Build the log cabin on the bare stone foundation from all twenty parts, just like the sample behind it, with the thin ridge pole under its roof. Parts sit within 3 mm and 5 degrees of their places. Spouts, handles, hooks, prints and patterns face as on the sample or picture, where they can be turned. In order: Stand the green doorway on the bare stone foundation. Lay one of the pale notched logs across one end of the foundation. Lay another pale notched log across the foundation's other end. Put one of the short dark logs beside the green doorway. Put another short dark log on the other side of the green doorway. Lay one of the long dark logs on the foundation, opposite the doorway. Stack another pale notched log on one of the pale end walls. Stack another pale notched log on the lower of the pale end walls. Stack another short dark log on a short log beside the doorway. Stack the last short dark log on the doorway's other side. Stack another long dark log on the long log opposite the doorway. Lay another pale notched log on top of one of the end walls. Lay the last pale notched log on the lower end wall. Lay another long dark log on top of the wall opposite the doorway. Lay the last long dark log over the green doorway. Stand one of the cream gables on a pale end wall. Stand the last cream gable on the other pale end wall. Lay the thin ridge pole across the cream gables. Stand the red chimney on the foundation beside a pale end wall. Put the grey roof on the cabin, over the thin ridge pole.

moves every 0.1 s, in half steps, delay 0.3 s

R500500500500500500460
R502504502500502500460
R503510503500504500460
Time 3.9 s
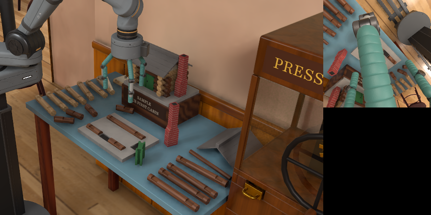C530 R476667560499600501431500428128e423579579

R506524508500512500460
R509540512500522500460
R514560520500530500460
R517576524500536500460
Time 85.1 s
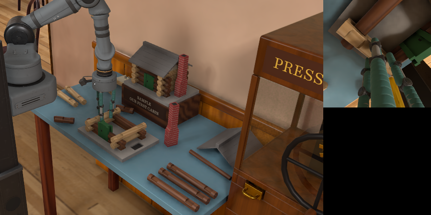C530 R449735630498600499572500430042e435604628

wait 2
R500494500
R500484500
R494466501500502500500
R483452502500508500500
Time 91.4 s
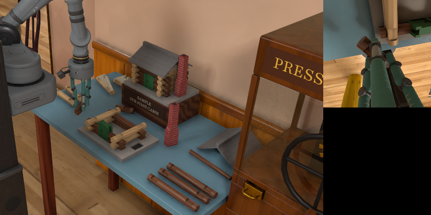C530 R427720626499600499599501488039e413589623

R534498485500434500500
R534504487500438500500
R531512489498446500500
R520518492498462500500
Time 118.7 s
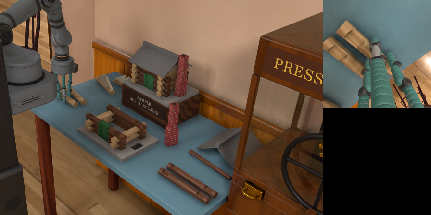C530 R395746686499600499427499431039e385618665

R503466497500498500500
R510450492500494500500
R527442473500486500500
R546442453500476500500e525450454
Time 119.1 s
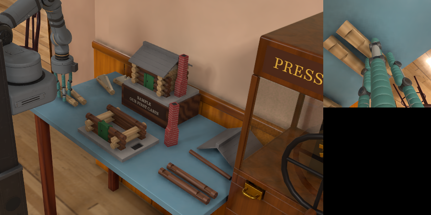C530 R395744686499600499427499431039e385616664

R564446436498466502500
R572450428498462500500
R574454425498460500500
R575456423498458500500
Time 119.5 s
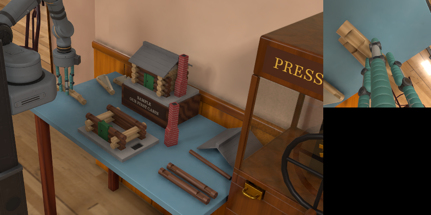C530 R400733680499600500435500424039e387606657

R577460423498458500500
R577462421498458500500
R577472421498458500500e544482449
R580482420498456500500e548488451
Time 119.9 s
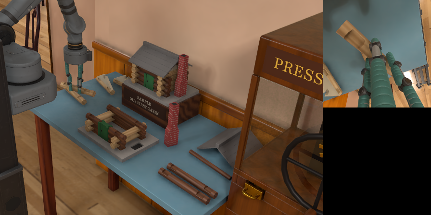C530 R416722665499600500460500408039e397595645

R582492418498454500500e555496455
R582498418498454500500e555504455
R582502418498456500500
R580504418498456500500
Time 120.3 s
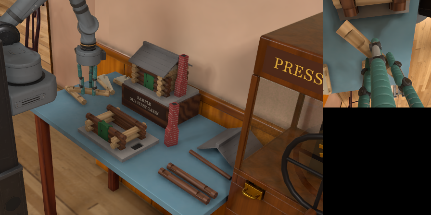C530 R434716646499600500496500400039e411590631

R582506418498454500500
R582508418498454500500
R582510418500454498500
R580512420500456498500
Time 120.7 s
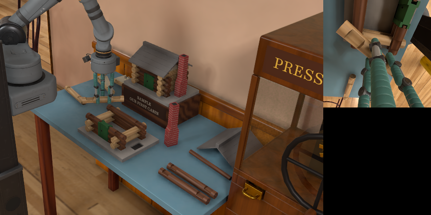C530 R452716628498600500529500404039e424592622

R574514425498458498500
R566516433498462500500e547532464
R547516453500474500500
R527512471500484498500
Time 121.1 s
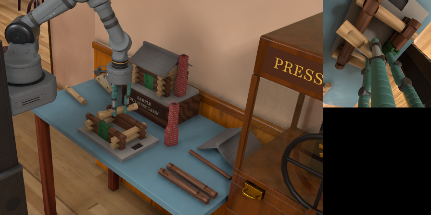C530 R469719611498600500558501419039e438597612

R510506490
hold
hold
hold
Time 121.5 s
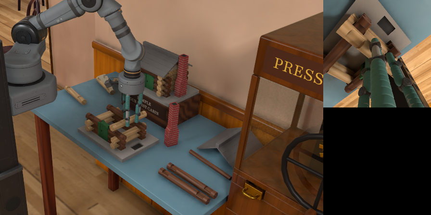C530 R478722602498600500572501430039e443601608

R500514500
R500528500
R500530500
R502522500
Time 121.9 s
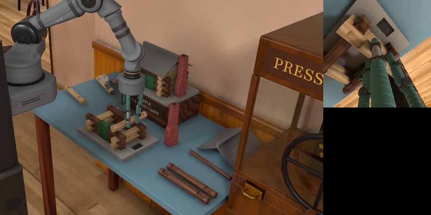C530 R478722602499600500572501430039e443602608

R500514500
R500510500
R500506500
hold
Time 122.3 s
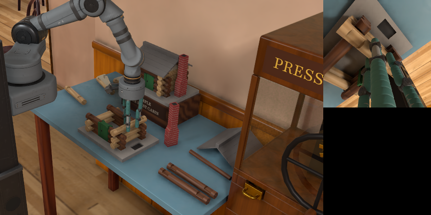C530 R478728602499600500572501430039e445606608

hold
R500500500500500500515
hold
hold
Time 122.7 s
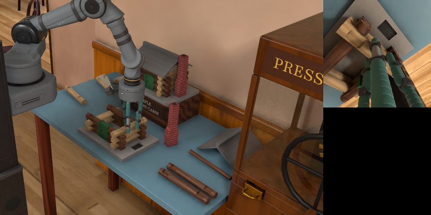C530 R478729602499600500572501430039e446606607

hold
hold
hold
hold
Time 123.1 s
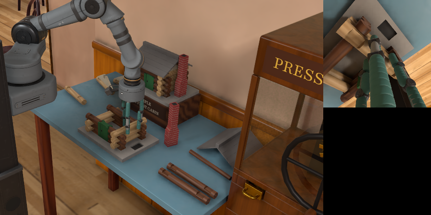C530 R479729602499600500572501430054e446606607

hold
R500492500
R498480502500498500500
R494462507500496500500
R488450516500494500500
R468454542500482500500
R447466570500470500500
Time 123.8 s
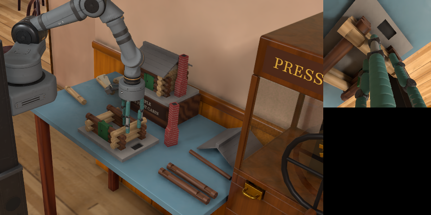C530 R478726602499600500572501431054e444603608

R435480590498462500500
R427490596500460502500
R427496598500458502500
R428500599500458500500e444492557
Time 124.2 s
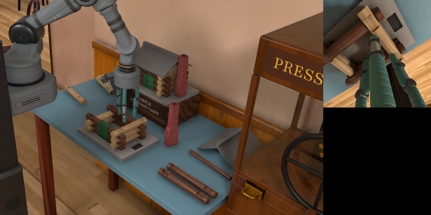C530 R470717613500600500582500443054e433595616

R426504600500458502500e442500557
R424504600502456502500
R427510598502456500500
R428518599502458500500
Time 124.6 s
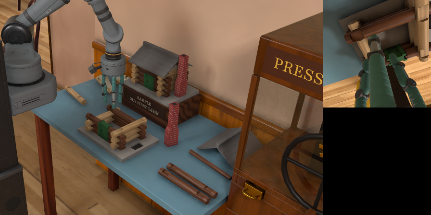C530 R456716632500600499595500468054e424593626

R427526598502460502500
R429530597502460500500
R429534595502458500500
R429536595500458500500
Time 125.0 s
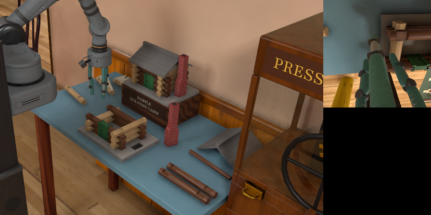C530 R440718653500600498600500500054e413594639

R429538595502460500500e453542561
R430540593502462500500e450544556
R433540589502462500500
R441540581502466500500
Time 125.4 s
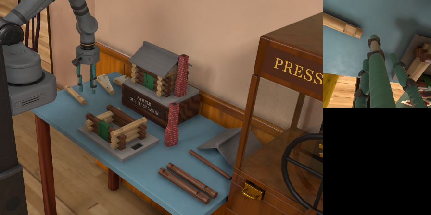C530 R423727676500600498594501534054e402603657

R460534559502476500500
R478524532502486500500
R493510513
hold
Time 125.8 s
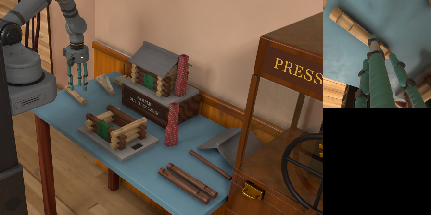C530 R410734692500600497583501556054e394610666

hold
hold
R502518500502500500500
R502534500
